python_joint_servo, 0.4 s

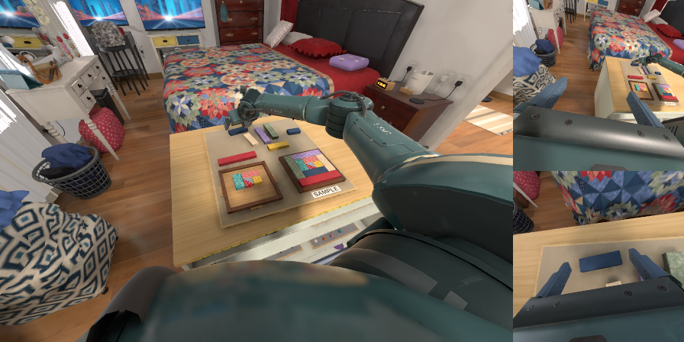R joints 81 37 -92 59 -116 44 37, 727 -310 859, 67 -3 -75, -4 -100 0, 106. L joints 32 77 63 142 -59 105 42, 222 295 1209, 85 -29 -45, -33 -94 -1, 110. Torso joints 329. Base. Head -30 46. Camera 99 -40 1258, 60 -35 -72, -50 -87 0
right.servo_j([1.419, 0.641, -1.600, 1.028, -2.029, 0.768, 0.638])
right.gripper.move(0.106)
left.servo_j([0.556, 1.340, 1.091, 2.486, -1.037, 1.833, 0.739])
left.gripper.move(0.110)
torso.move(0.329)
base.move(0.000, 0.000, 0.000)
head.move(-0.521, 0.800)

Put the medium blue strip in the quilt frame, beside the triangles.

right.servo_j([1.409, 0.619, -1.598, 0.985, -2.019, 0.754, 0.618])
left.servo_j([0.555, 1.339, 1.090, 2.486, -1.038, 1.833, 0.739])
head.move(-0.520, 0.800)
